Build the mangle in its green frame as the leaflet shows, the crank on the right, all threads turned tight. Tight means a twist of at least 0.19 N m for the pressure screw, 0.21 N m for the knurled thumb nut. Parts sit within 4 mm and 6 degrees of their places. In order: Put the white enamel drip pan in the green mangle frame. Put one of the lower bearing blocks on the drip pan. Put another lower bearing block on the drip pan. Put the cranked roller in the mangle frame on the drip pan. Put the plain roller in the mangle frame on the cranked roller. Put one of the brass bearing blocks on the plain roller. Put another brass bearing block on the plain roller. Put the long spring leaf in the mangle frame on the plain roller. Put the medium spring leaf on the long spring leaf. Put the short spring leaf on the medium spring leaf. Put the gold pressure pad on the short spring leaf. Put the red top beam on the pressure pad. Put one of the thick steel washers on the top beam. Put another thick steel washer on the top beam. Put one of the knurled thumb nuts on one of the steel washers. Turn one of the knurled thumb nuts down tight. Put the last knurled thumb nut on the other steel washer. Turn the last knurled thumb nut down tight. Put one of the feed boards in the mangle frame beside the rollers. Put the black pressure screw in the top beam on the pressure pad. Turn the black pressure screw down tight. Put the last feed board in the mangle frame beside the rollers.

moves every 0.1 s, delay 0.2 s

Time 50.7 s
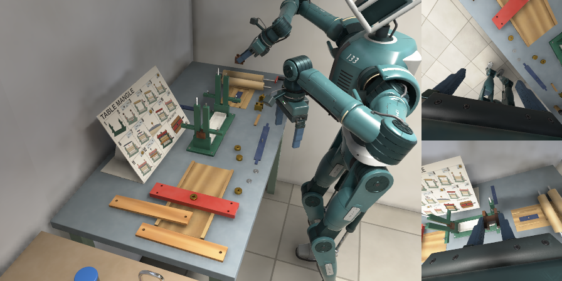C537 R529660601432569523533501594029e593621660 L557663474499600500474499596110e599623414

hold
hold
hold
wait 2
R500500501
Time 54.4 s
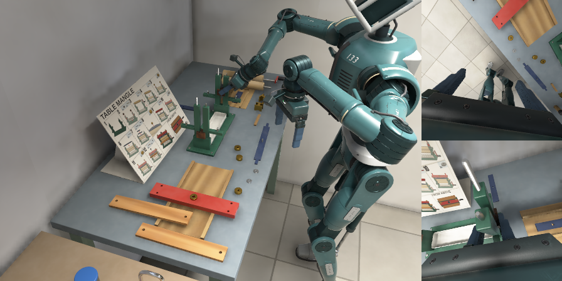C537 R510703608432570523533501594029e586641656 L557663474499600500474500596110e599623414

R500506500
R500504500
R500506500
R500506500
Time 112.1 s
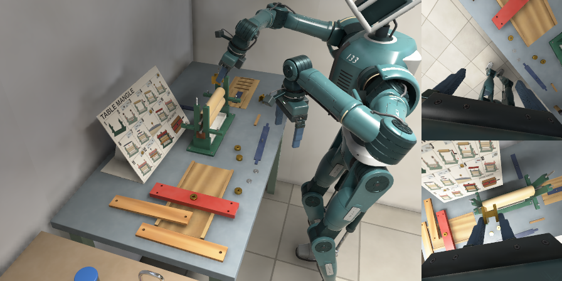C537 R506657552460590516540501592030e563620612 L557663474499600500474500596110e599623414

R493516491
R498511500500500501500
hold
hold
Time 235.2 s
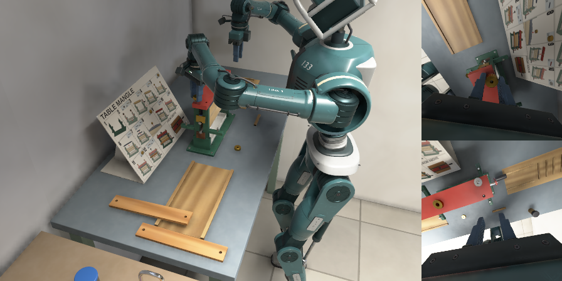C537 R527662605497600500542502591032e575632659 L487676549498600501449498586026e513629478

L503499502499554499500
L503499502499555499500
L503499501498554499500
L503499501499550500500
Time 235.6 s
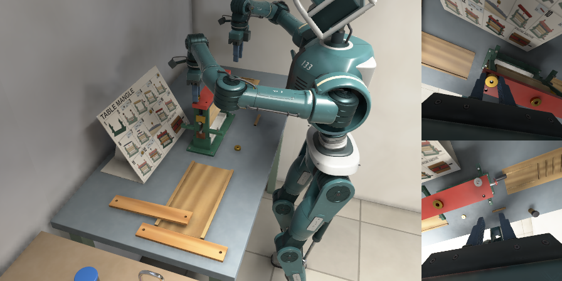C537 R527662605497600500542502591032e575632660 L487676550498600501528499596026e513629479

L503499501499532500500
L503499501499512500500
hold
hold
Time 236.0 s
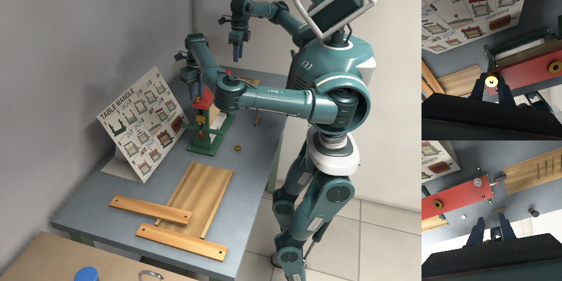C537 R527662605497600500542502591032e575632660 L487676550499600501581500558026e513630479

L501500500500500500500
hold
hold
hold
L500500500500500500500
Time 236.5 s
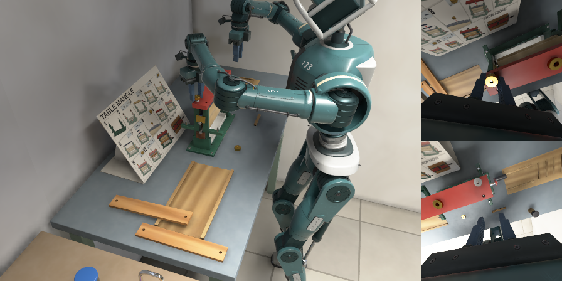C537 R527662605497600500542502591032e575632659 L487676550499600501583501556026e513630479

hold
hold
hold
L500500500500500500511
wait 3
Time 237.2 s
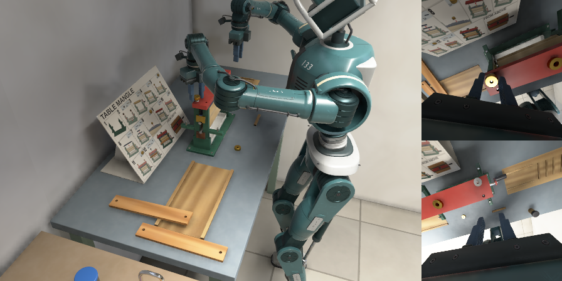C537 R527662605497600500542502591032e575632659 L487676550499600501583501555036e513630479

hold
L501500500500499500500
L502500500
L502500500500485500500
L501500500500464500500
L500500500500451500500
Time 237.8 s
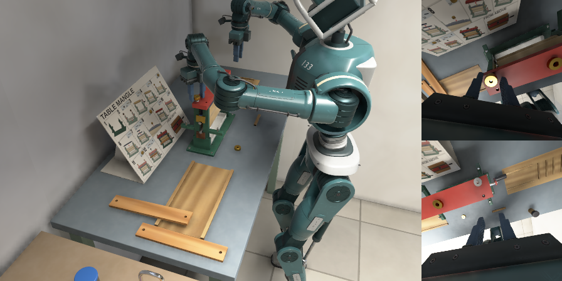C537 R527662605497600500542502591032e575632659 L487676550499600501583501556037e513630479

L500500500501446500500
L500500500501445500500
L500500500501446500500
L500500501501446500500
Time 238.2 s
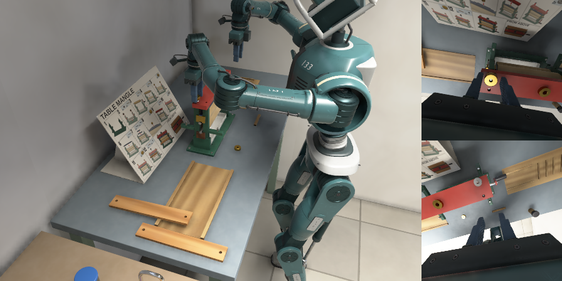C537 R527662605497600500542502591032e575632659 L487676550499600500531500595037e513629479

L500500500501446500500
L500500500501446500500
L500500500501446500500
L500500500501446499500
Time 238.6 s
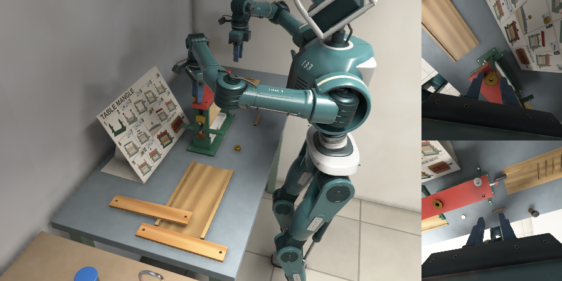C537 R527662605497600500542502591032e575632659 L487676550499600501452499588037e513629479

L500500500501446499500
L500500500500446500500
L500500500500446500500
L500500500501446500500
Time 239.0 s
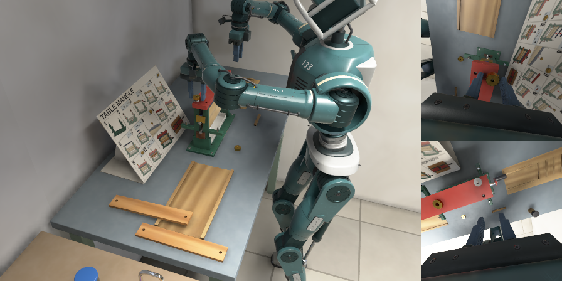C537 R527662605497600500542502591032e575632659 L487676550500600501404499527037e513628479

L499500500501446500500
L500500500500446500500
L500500500500446500500
L500500500501446500500
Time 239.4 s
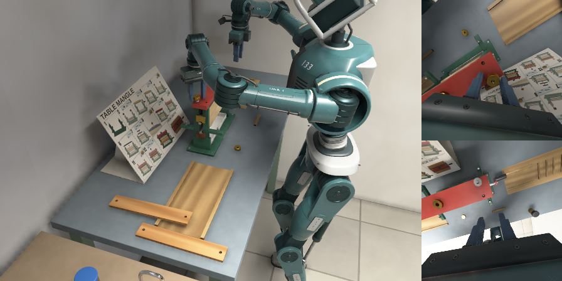C537 R527662605497600500542502591032e575632659 L487676550499600501415500448037e513628479

L500500500501446500500
L500500500500460500500
L500500500500482500500
hold
